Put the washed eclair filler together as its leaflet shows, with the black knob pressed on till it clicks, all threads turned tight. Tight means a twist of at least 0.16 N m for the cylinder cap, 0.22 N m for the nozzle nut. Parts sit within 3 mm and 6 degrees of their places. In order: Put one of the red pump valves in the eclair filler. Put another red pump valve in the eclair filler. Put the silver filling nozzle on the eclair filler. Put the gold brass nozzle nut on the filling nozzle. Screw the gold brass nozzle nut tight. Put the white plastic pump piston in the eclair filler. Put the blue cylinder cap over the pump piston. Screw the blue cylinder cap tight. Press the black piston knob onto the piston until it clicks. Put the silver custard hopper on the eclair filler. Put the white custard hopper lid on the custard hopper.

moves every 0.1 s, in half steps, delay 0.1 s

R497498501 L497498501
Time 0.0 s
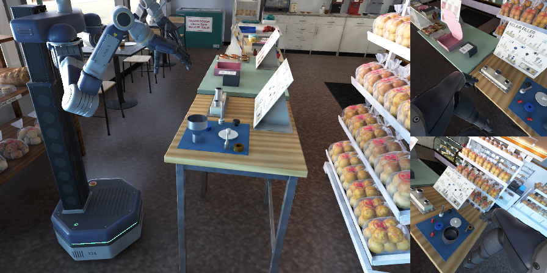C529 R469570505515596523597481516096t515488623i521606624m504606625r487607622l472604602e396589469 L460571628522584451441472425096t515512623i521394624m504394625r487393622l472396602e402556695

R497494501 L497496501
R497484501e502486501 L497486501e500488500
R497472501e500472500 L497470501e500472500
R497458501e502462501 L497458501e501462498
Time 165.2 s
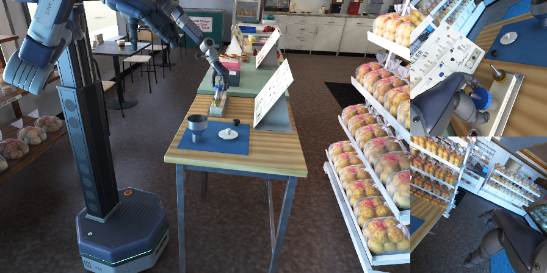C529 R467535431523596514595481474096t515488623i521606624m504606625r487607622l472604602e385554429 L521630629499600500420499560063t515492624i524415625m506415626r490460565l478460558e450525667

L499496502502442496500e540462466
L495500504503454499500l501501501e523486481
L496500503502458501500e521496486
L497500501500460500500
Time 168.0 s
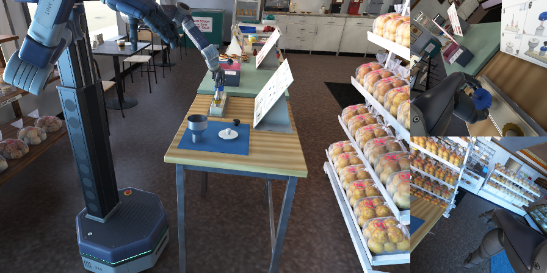C529 R467535430523596514595481474096t515488623i521606624m504606625r487607622l472604602e385554429 L521630629500600500449500414047t515485624i524422625m506423625r490460564l479461557e465538658

L497498501500606500500t500479496e425476545
L497498501498606499500r500500497
L498498499498606499500r500500497l500500498
L498498499498604499500
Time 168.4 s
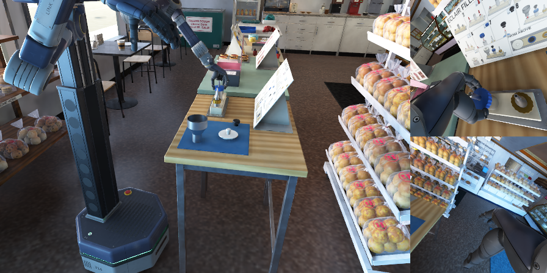C529 R467535431523596514595481474096t515488623i521606624m504606625r487607622l472604602e385554428 L521630629499600501403499476047t516484624i524422625m506423625r491460561l479460555e452530667

L498498499498598499500t500480496r499499497l500500498
L500496500496586498500e542460467
L498496499498574499500e523494485
L497498501500568500500r500499499l500499499e514510494
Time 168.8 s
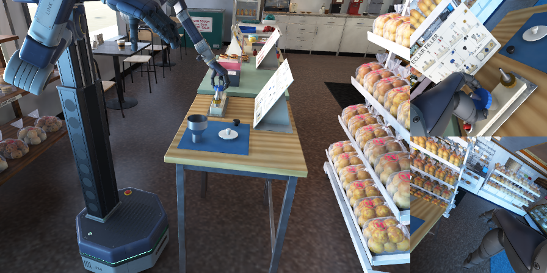C529 R467535430523596514595481474096t515488623i521606624m504606625r487607622l472604602e386554428 L521630629500600500412500547047t515485624i524423625m506423625r490459558l479460552e457517662

L498498499498578499500e511534501
L498496499498594499500e511562505
L498496499500602500500r500499499l500499499e515578501
Re500500500 L498498499502604501500e527588487
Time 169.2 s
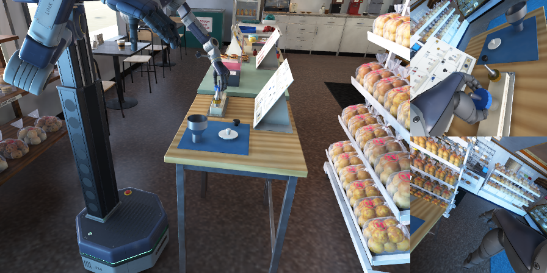C529 R467535431523596514595481474096t515488623i521606624m504606625r487607622l472604602e385554429 L521630629501600500455500589047t514485624i524423625m506423625r490458557l479459551e459524662

L497498501502604501500e551578466
L497498501499606502500e565560443
L497498501499606502500
L497498501500604500500
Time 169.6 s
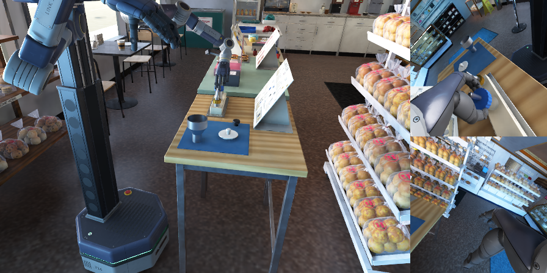C529 R467535431523596514595481474096t515488623i521606624m504606625r487607622l472604602e385554428 L521630629500600500532500595047t515485624i524423625m506423625r490458556l478458551e468540656

L497498501500574500500
L497498501500532500500
hold
Lt502479497r499499499
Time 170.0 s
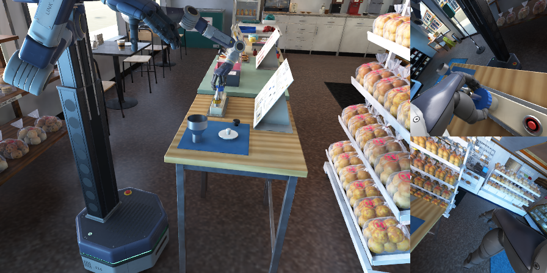C529 R467535430523596514595481474096t515488623i521606624m504606625r487607622l472604602e385554428 L521630629500600500575500566047t515485624i524423625m506423625r490458556l478458551e478542645

Lt502481497i499510499m500510498
L497498501502498501500t501491499i500504500m500504499r500499500
Lt500501500i500499500m500499500r501501500
L497498501500492500500t500502500i500498500m500498500
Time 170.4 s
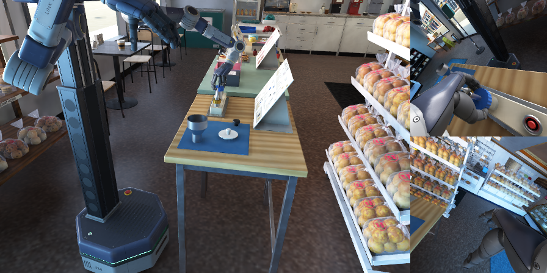C529 R467535430523596514595481474096t515488623i521606624m504606625r487607622l472604602e385554428 L521630629500600500575500566047t514485624i524422625m506423625r490457556l478458551e478542645

L497498501500484500500t500503500i500497500m500498500
L497498501500456500500t500504500i500496500m500497500
L497500501498420499500t501506500i500495500m500494500r499500503l500500502
L497498501498398499500t501504500r499501504l500501503
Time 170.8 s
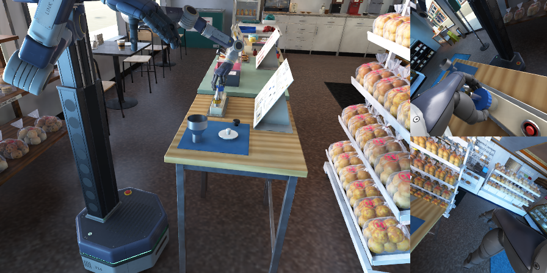C529 R467535430523596514595481474096t515488623i521606624m504606625r487607622l472604602e385554429 L521630629500600501563500577054t514488624i524419625m507420625r491458556l478458551e475542648

L497496501500394500500r500501507l501502506
L498496499501392498500i500499500r500501505l500501504
L497498496499392497500r500500504
L497498496499392497500r500500502l500500502
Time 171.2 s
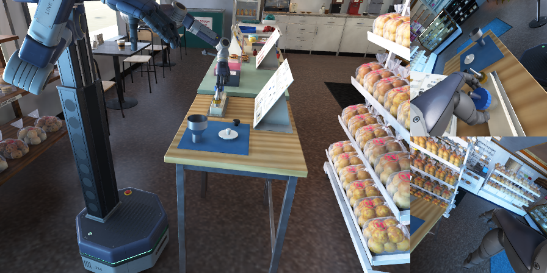C529 R467535431523596514595481474096t515488623i521606624m504606625r487607622l472604602e385554429 L521630629499600501491499600062t515492624i524415625m507415625r490459562l479460556e459538663

L498498499498392499500r500500502
L498498499498392499500r500500502
L497498496500394500500l500500501
L497498496501416498500l500500501
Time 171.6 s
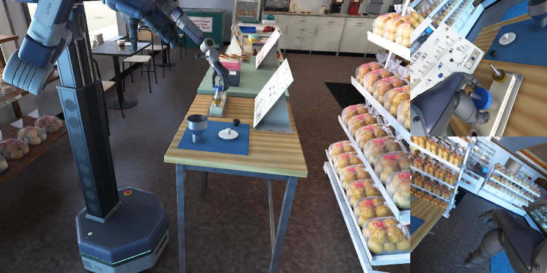C529 R467535431523596514595481474096t515488623i521606624m504606625r487607622l472604602e385554428 L521630629499600500422499562062t515492624i524415625m507415625r490459565l478460558e450526667

L500496500502446496500r500501501e539460468
L498498504501464498500
L495500504502468501500e514498489
L496500503500470500500l501501501
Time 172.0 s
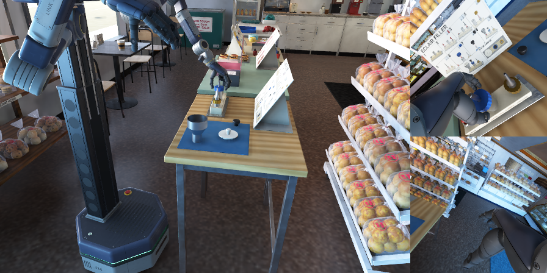C529 R467536430523596514595481474096t515488623i521606624m504606625r487607622l472604602e385554428 L521630629500600500402500519062t515492624i524415625m507415625r490460566l478460559e458515661

L496500498500470500500
L499500497500466500500e516502490
L503498499500440500500e512526499
L500498500500412500500e503568513
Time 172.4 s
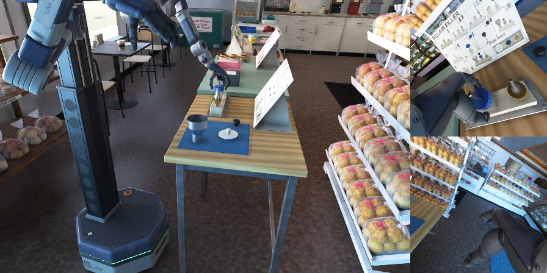C529 R467535431523596514595481474096t515488623i521606624m504606625r487607622l472604602e385554428 L521630629500600500400500495062t515492624i524415625m507415625r490460566l479461560e461516659

L496500500500398500500e494612520
L495500502500394500500e508620502
L496500503501392503500
L499500502502392501500e556564452
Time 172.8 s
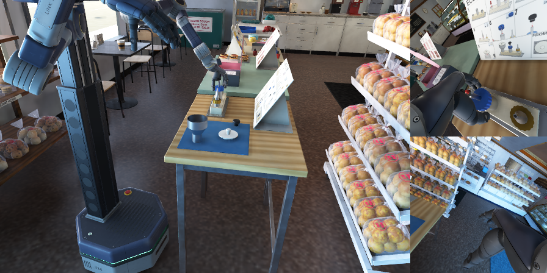C529 R467535431523596514595481474096t515488623i521606624m504606625r487607622l472604602e385554429 L521630629500600500428500430062t515492624i524415625m507414625r490460566l479461560e461535662

L500500500502394501500
L501498498501398498500e543550450
L498498499501432498500
hold
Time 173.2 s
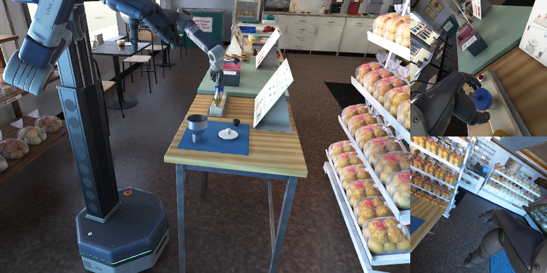C529 R467535430523596514595481474096t515488623i521606624m504606625r487607622l472604602e385554428 L521630629500600500499500400062t515492624i524415625m507414625r490460566l479461560e470547652

L498500504500496500500
hold
hold
L500498500
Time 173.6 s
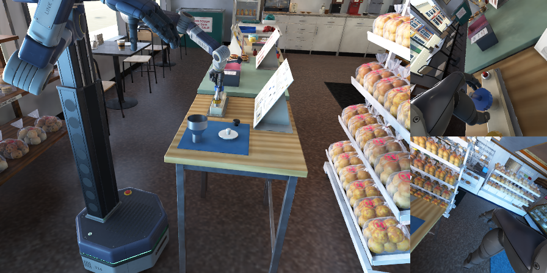C529 R467535431523596514595481474096t515488623i521606624m504606625r487607622l472604602e385554428 L521630629500600500511500401062t515492624i524415625m507414625r490460566l479461560e471549651

hold
L497498501500502500500t500495500i500505500m500505500
hold
L499498502500502500500t500495500i500505500m500505500
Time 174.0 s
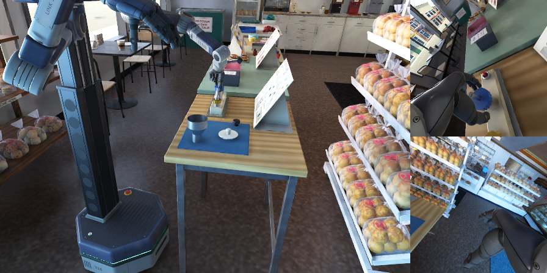C529 R467535430523596514595481474096t515488623i521606624m504606625r487607622l472604602e385554428 L521630629500600500510500401061t515491624i524416625m507415625r490460566l479461560e471549651

L499500502500504500500t500495500i500505500m500505500
L499500502500510500500t500496500i500505500m500505500
L497500501500518500500t500501500i500505500m500505500
L497498501500538500500t500497500i500501500m500501500e490480515
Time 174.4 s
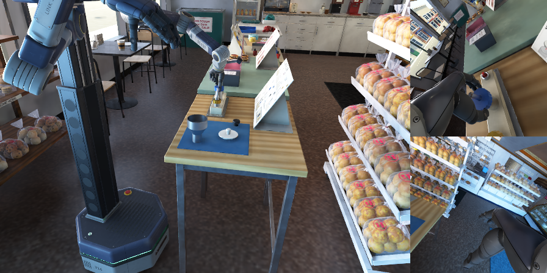C529 R467535430523596514595481474096t515488623i521606624m504606625r487607622l472604602e385554428 L521630629500600500506500400050t515487624i524422625m506422626r490460566l479461560e471549651

L500498500498572499500t500488499i499504500m500504499r500499498l500499498
L498500499498596499500t501480497i499508499m500507498r500500497e460454542
L497500501501604498500t501479496i499509498m500509497r500500497l501500497
L497500501500606500500t500478496i499511498m500511497r500500497l501500498e447446542
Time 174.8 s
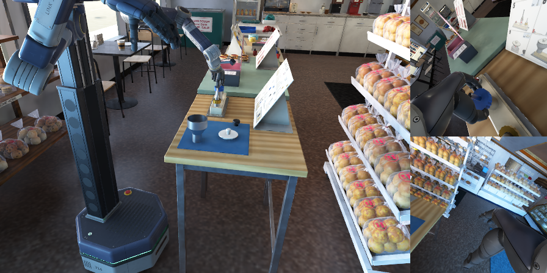C529 R467535430523596514595481474096t515488623i521606624m504606625r487607622l472604602e385554428 L521630629500600500459500409048t516485624i523423626m506422626r490460565l479460558e466542658

L497500501500606500500r500500497l501500498
L497498501498606499500i499512498r500500497l500500498e434464536
L497498501498604499500r500500497l500500498
L497500501498602499500e496428495
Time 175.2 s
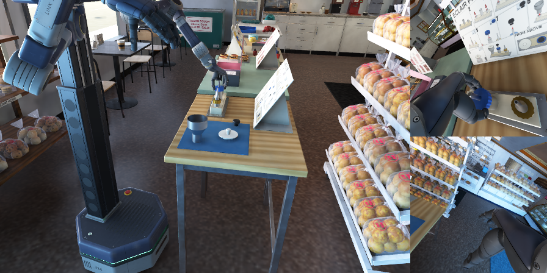C529 R467535431523596514595481474096t515488623i521606624m504606625r487607622l472604602e385554428 L521630629499600500406499466047t515484624i524423625m507422625r490460561l479460555e453532666

L497500501498600499500r500499497l500499498
L500498500498596499500
L500498500498586499500e532478476
L497498501498580499500r499499498l500499498e514510494
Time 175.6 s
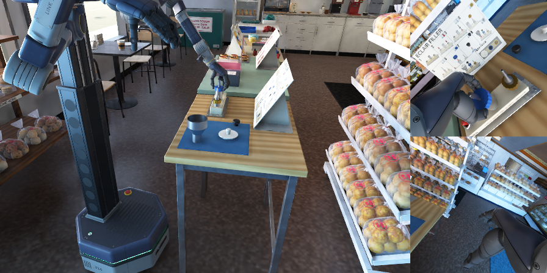C529 R467535430523596514595481474096t515488623i521606624m504606625r487607622l472604602e385554428 L521630629500600500408500539047t515484624i524423625m507422625r490460558l479460553e457517662

L497498501500584500500e507534504
L498498499500594500500e504562509
L498498499500602500500t502479496r500498499e512582504
Re504500500 L497498501500604500500e527590487
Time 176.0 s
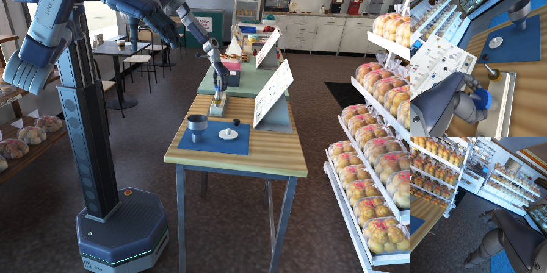C529 R467535431523596514595481474096t515488623i521606624m504606625r487607622l472604602e385554428 L521630629500600500451500587047t514485624i524424625m507423625r490459556l478459551e458524663

L497498501499604502500
L497500501499604502500e570556444
L497500501500606500500
L497498501500606500500
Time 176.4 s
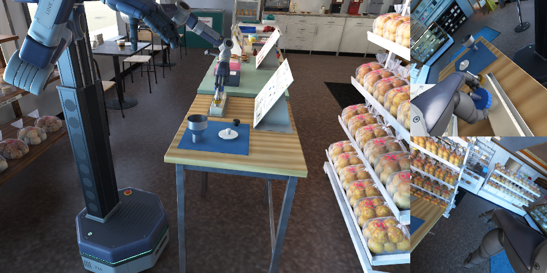C529 R467535430523596514595481474096t515488623i521606624m504606625r487607622l472604602e386554429 L521631629500600500528500596047t515485624i524423625m507423625r490457556l478459551e468539656

L497498501502582501500
L497498501501538503500
hold
L497498501500500500500
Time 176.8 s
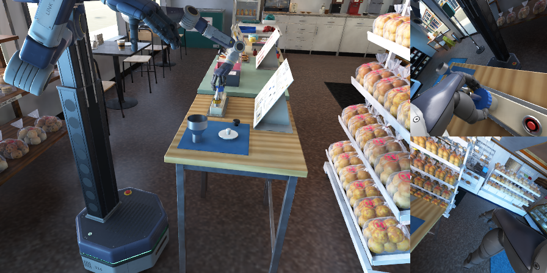C529 R467536430523596514595481474096t515488623i521606624m504606625r487607622l472604602e385554429 L521631629500600500575500566047t515485624i524423625m507423625r490457556l478459551e478542644

hold
Lt501489499i500505500m500506499
L497498501t501500500i500501500m500501500
L497498501500494500500t500502500i500499500m500499500
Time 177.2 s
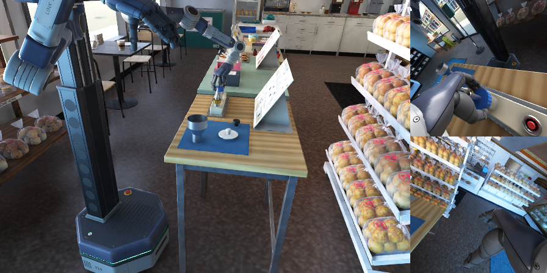C529 R467535431523596514595481474096t515488623i521606624m504606625r487607622l472604602e385554429 L521631629500600500575500566048t515485624i524423625m507422626r490457556l478459551e478542644

L497498501500486500500t500503500i500497500m500497500
L497500501498464499500t500503500i500496500m500496500
L497500501498428499500t500506500i500494500m500493500r500501502l500501501
L497498501500404500500t500504500i500495500m500495500r500503503l501503503
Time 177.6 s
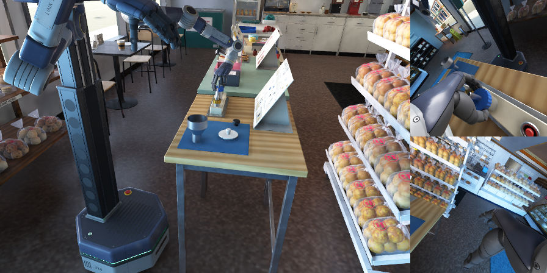C529 R467535430523596514595481474096t515488623i521606624m504606625r487607622l472604602e385554429 L521631629500600500560500580055t515489624i524419625m507419626r490457556l478459551e476542647

L497498501500396500500r500502506l500502505
L498498499501394498500r500501504l500501503
L498496499499394497500r500500503l500500502
L498496499499394497500r500500502l500499503
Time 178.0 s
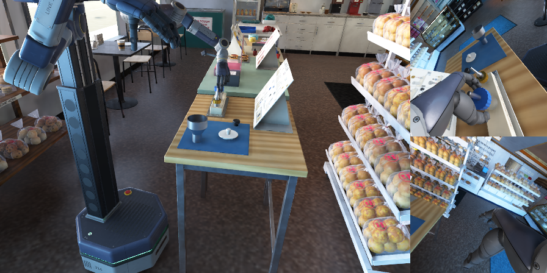C529 R467535431523596514595481474096t515488623i521606624m504606625r487607622l472604602e385554429 L521631629499600501486499599062t515492624i524415625m507415626r490460561l478461555e460538662

L496498498498394499500r500500502
L497498496500396500500r500500502
L497500496500396500500r500500502l501500501
L498498499501412498500r500500502
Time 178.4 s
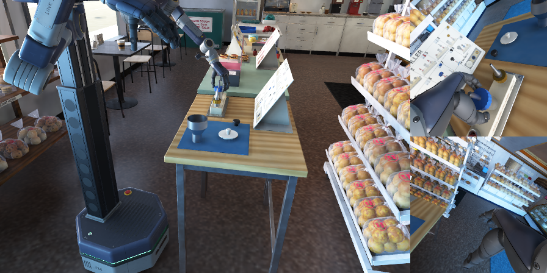C529 R467535431523596514595481474096t515488623i521606624m504606625r487607622l472604602e386554429 L521631629499600500420499560062t515492624i524415625m507415626r490460564l478460558e450528668

L499498502501444498500r500500502l501500501
L500498500501468498500l500501501e523480481
L497500501500474500500
L495500504500476500500e511496492
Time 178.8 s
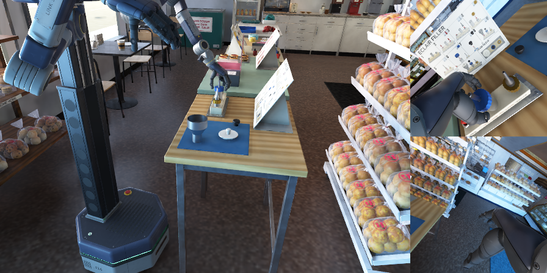C529 R467536430523596514595481474096t515488623i521606624m504606625r487607622l472604602e386554429 L521631629500600500403500524062t515492624i524415625m507415626r490460566l479461559e458516661

L497498501500476500500
L496498498500476500500e511498492
L499500497500474500500
L500500500500462500500e512508495
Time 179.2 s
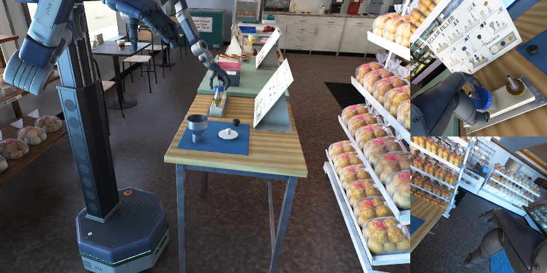C529 R467535431523596514595481474096t515488623i521606624m504606625r487607622l472604602e386554429 L521630629500600500400500505062t515492624i524415625m507415626r490460566l478461560e460515660

L500498500501432498500e511534501
L498498499501408498500e502574514
L496500500502398501500e498608517
L495500502501394503500
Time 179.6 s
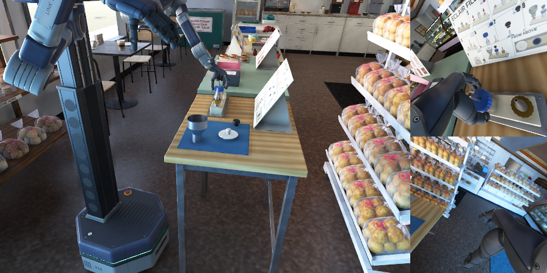C529 R467535430523596514595481474096t515488623i521606624m504606625r487607622l472604602e386554429 L521630629501600500412501452062t515492624i524415625m507415626r490460566l478461560e461523661

L496502503499394502500
L500500500500396500500
L500500500502394501500e551554450
L500498500502410501500
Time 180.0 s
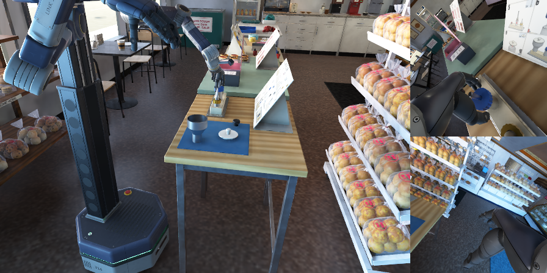C529 R467535430523596514595481474096t515488623i521606624m504606625r487607622l472604602e386554429 L521631629500600499472499404062t515492624i524415625m507415626r490460566l478461560e467541657

L500498500503452499500
L499500502501486498500
hold
L499498502
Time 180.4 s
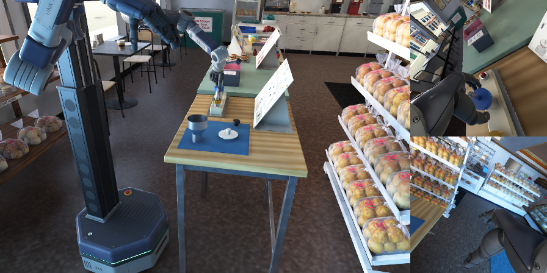C529 R467535430523596514595481474096t515488623i521606624m504606625r487607622l472604602e385554429 L521631629500600500503500400062t515492624i524415625m507415626r490460566l478461560e472547651

Lt500495500i500505500m500505500
hold
L499498502500502500500t500495500i500505500m500505500
L499498502500504500500t500496500i500505500m500506500
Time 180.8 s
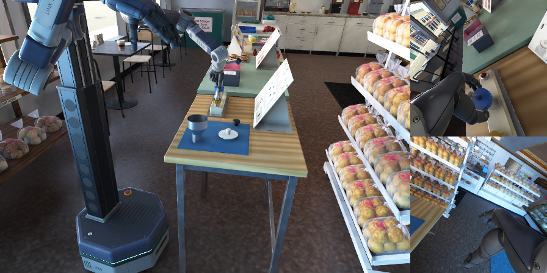C529 R467535430523596514595481474096t515488623i521606624m504606625r487607622l472604602e385554429 L521631629500600500503500400054t515488624i524419626m507419626r490460566l478461560e472547651

L499500502500510500500t500496500i500505500m500506500
L497500501500518500500t500496500i500505500m500506500
L497498501500534500500t500493500i499503500m500503499e491482513
L498500499500566500500t501484498i499507499m500507498r500500497l501499498
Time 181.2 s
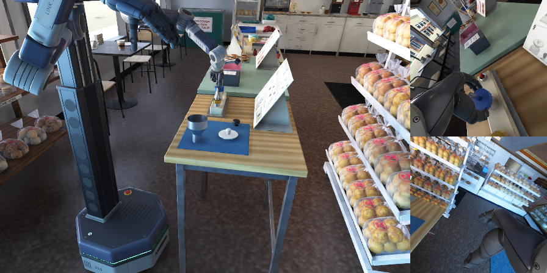C529 R467535431523596514595481474096t515488623i521606624m504606625r487607622l472604602e385554429 L521630629500600500492500400049t515487625i524423626m507423626r490460566l478461560e471546652

L498500499498590499500t501475495i499511498m499511496e462458539
L497498501498598499500t501475495r500500497l501499497
L497498501500598500500t501474494i499514497m500514496r500500497e451450538
L497500501500600500500r500500497l500500498e439466540
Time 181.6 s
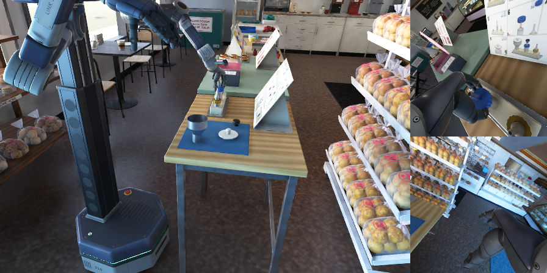C529 R467535431523596514595481474096t515488623i521606624m504606625r487607622l472604602e386554428 L521631629499600500433500426046t516484624i524423626m506423625r490460563l479460557e463538660

L498500499498600499500r500500497l500500498e427484541
L498498499498598499500
L498498499498600499500t501475495r500499497l500499498
L496500498498600499500
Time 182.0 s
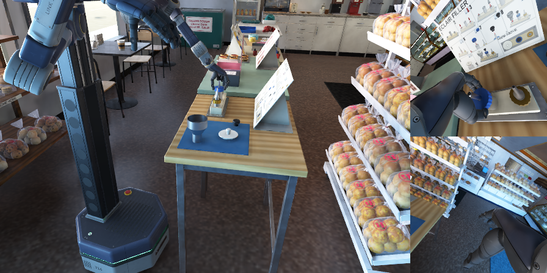C529 R467535431523596514595481474096t515488623i521606624m504606625r487607622l472604602e386554429 L521631629499600501400499492046t515484624i525423625m506423625r490460560l479460555e451530667

L498498499498590499500
L498496499498572499500r500499498l500499498e541462469
L498498499498556499500
L496498500499550502500e512508495
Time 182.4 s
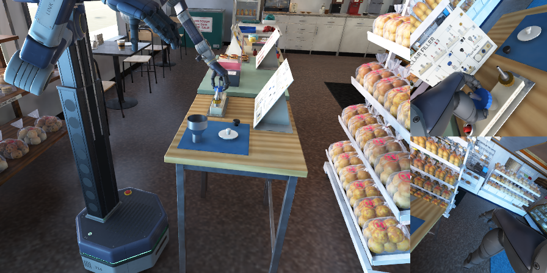C529 R467536430523596514595481474096t515488623i521606624m504606625r487607622l472604602e386554429 L521631629500600500414500551046t515484624i524423625m506423625r490458557l478459552e457517662

L496498500500558500500r499499499l500500499
L496498498498576499500e507540504
L497498496498594499500e505566507
L495498497500600500500e513584502
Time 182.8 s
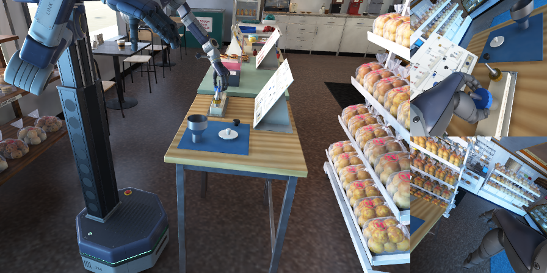C529 R467535431523596514595481474096t515488623i521606624m504606625r487607622l472604602e385554429 L521631629500600500449500586046t519485625i524423625m506424625r490458556l478458551e459521662

Re500500500 L496498500500602500500t492474494m501511497e528586485
L496500503499602502500e551572461
L498498504500586500500t486475494i499513498e554552456
L504498502500548500500t482478494m501514496
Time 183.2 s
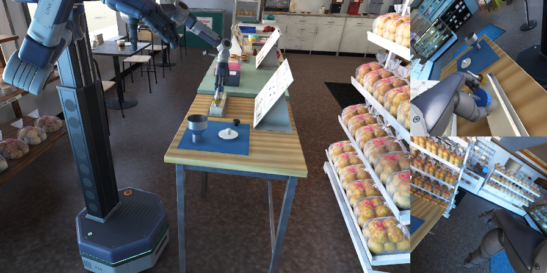C529 R467535431523596514595481474096t515488623i521606624m504606625r487607622l472604602e385554428 L520631629499600500519501598041t527480624i524426625m505424625r490458556l478458551e464538659

hold
L511496501501504498500t480481495i499508499m501515496
hold
L512496499502510496500
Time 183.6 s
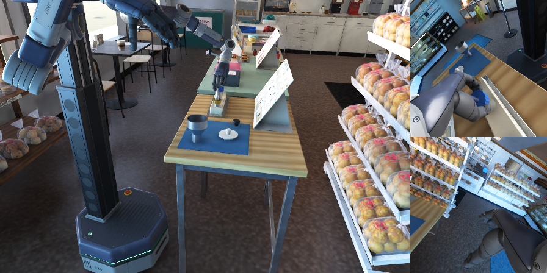C529 R467535431523596514595481474096t515488623i521606624m504606625r487607622l472604602e386554429 L519631629498600499532501595039t525479624i523428625m506423626r490458556l478458551e468541656

L512496499502530496500
L513496497500538496500
L515496497499524497500
Lt492482495i499508498m499514496
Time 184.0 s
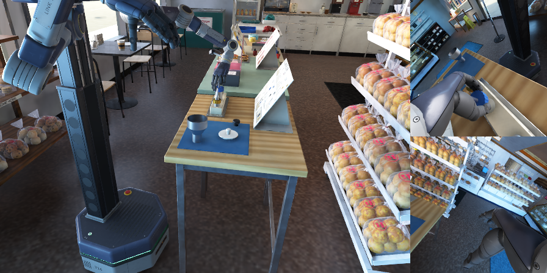C529 R467535431523596514595481474096t515488623i521606624m504606625r487607622l472604602e386554429 L518631630498600500548501588036t526477624i523429625m506423626r490458556l478458551e471542653

hold
hold
L514496494500522496500
L514496494500540496500
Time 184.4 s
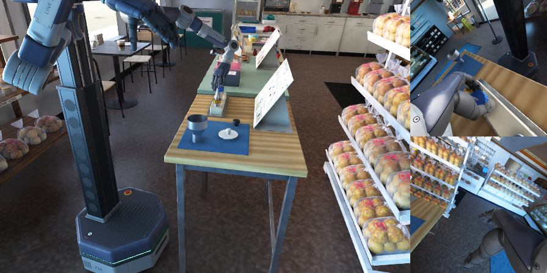C529 R467535431523596514595481474096t515488623i521606624m504606625r487607622l472604602e386554429 L519631630498600500551501586034t528475623i524429625m505423626r490458556l478458551e472542652

L514496494500530496500t487485496
Lt483486496
hold
hold
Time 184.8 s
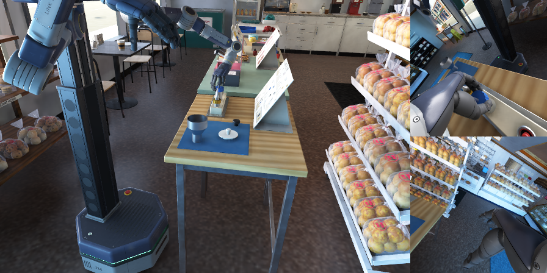C529 R467535431523596514595481474096t515488623i521606624m504606625r487607622l472604602e386554429 L519631630498600500565501576032t532473623i523429625m505424625r490458556l478458551e475543648

L513496493499524497500t481487497m501513497
L513496493499542497500
L515494492500530496500t487483496i499512498m501517496
L514494489500512496500
